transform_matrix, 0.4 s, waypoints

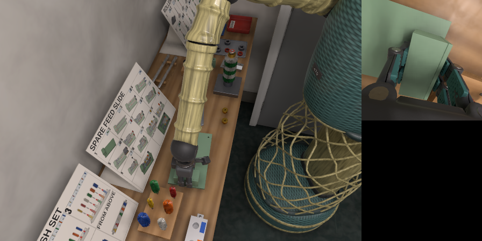R 673 187 34, -1 -1 -100, 29 96 -2, 46. Base. Camera 693 619 1021, -2 -58 -82, -99 11 -5
matrix: -0.956 0.293 -0.005 0.673 0.293 0.956 -0.014 0.187 0.001 -0.015 -1.000 0.034; gripper: 0.046
base: 0.000 0.000 0.000

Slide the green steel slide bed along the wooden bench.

matrix: -0.933 0.359 0.004 0.699 0.359 0.933 -0.005 0.206 -0.006 -0.003 -1.000 0.035; gripper: 0.036
base: 0.001 0.000 0.000
